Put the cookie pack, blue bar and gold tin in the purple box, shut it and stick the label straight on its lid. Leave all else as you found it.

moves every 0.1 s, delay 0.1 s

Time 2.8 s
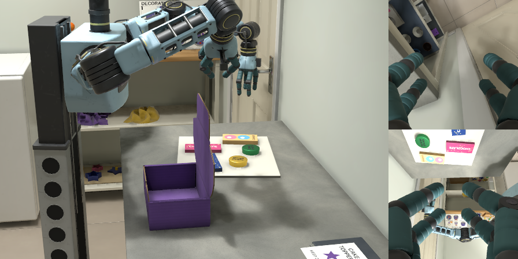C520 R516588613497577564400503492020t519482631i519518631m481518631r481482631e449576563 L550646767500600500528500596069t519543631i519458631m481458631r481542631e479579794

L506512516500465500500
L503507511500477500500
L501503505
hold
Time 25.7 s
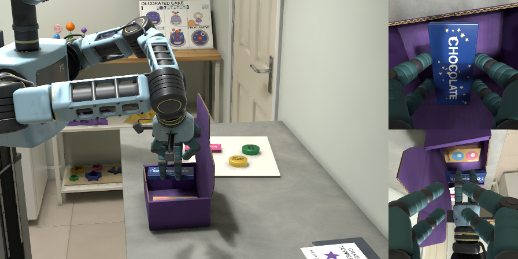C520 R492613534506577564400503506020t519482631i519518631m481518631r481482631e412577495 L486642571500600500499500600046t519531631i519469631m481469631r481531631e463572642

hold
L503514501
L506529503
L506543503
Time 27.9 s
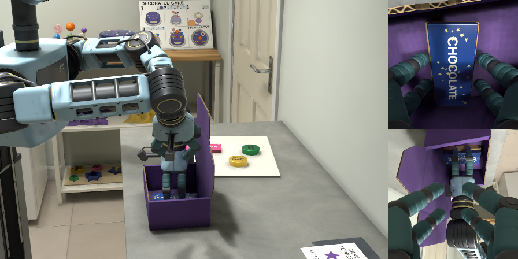C520 R492613534506577564400503506020t519482631i519518631m481518631r481482631e412577495 L488660571500600500499500600055t519535631i519464631m481465631r481535631e465582640

L497446514
L495449527500499500500i500497500
L492461547
L490473564
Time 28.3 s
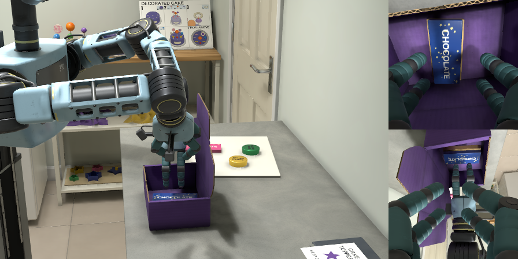C520 R492613533506577564400503506020t519482631i519518631m481518631r481482631e412577495 L488646575500600500499500600062t519539631i519461631m481461631r481539631e465574645

L490483576500498500500
L490490582e500474574
L492496584501498501500e495481574
L495501584501498501500e491488573
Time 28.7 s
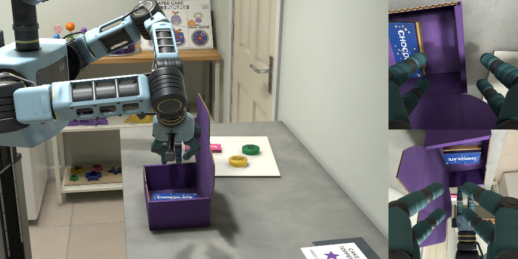C520 R492613534506577564400503506020t519482631i519518631m481518631r481482631e412577495 L485640597501600499497501600062t519539631i519461631m481461631r481539631e466564666

L501507583501497501500
L510512581501497501500
L525516574501497501500
L541516563501497501500
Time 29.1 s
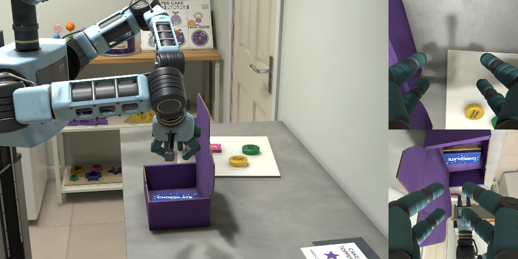C520 R492613534506577564400503506020t519482631i519518631m481518631r481482631e412577495 L486642622501600499494501600062t519539631i519461631m481461631r481539631e463561689

L557513547501496501500
L569508531501496501500
L577505518501496500500
L580504509501496499500
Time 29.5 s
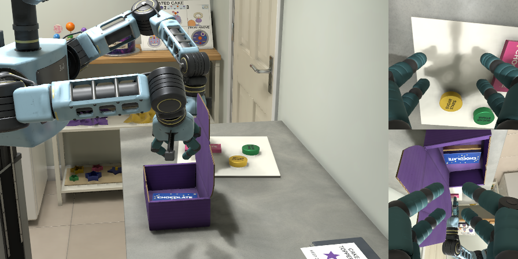C520 R492613534506577564400503506020t519482631i519518631m481518631r481482631e412577495 L503646636499600499491501600062t519539631i519461631m481461631r481539631e463567698

L579509503501496499500
L573515500501496499500
L553526499500497499500
L532533499500498498500
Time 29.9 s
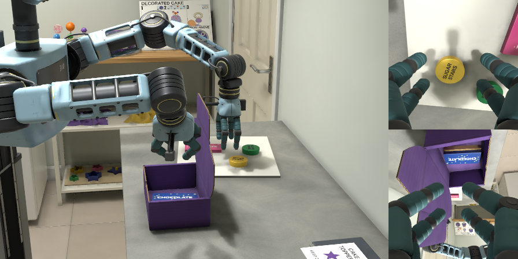C520 R492613534506577564400503506020t519482631i519518631m481518631r481482631e412577494 L527648637498600500486500599062t519539631i519461631m481461631r481539631e469574686

L514528500
hold
hold
hold
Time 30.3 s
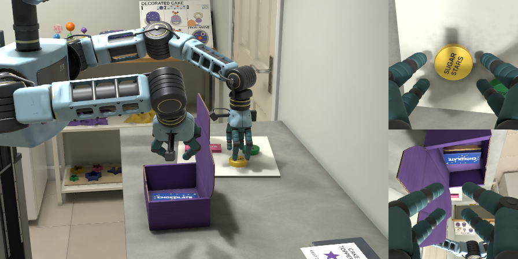C520 R492613534506577564400503506020t519482631i519518631m481518631r481482631e412577494 L533656637499600500485500599062t519539631i519461631m481461631r481539631e472582680

L499501501
hold
hold
hold
L499507501
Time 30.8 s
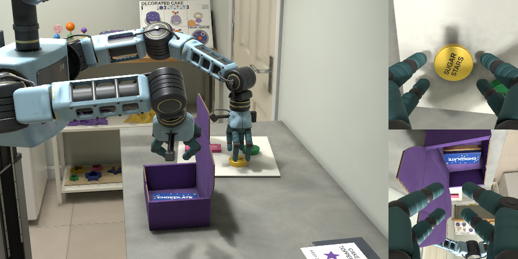C520 R492613534506577564400503506020t519482631i519518631m481518631r481482631e412577494 L533657637500600500485500599062t519539631i519461631m481461631r481539631e472582680

L499515501t500495500i500505500m500505500r500495500
L499519501
L499517501
L499511501t500495500i500505500m500505500r500495500
